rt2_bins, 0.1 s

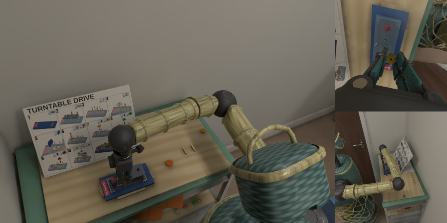R 484 231 110, 0 0 -100, -100 6 0, 22. Camera -80 359 1059, 63 -32 -71, -37 -92 8

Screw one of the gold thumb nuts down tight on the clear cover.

0 127 128 129 128 128 111 225
